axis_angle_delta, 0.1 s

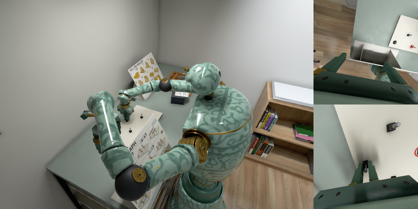R 630 -61 43, 0 0 -100, -100 1 0, 15. L 417 343 345, 0 0 -100, 0 -100 0, 110. Base. Camera 34 696 937, 33 -71 -63, -90 -43 1

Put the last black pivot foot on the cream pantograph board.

right position: 0.0 0.0 -0.5; rotation: -0.86 -0.25 -0.45 0.1; gripper: 0.0
left position: 0.0 0.0 0.0
base: 0.0 0.0 0.0
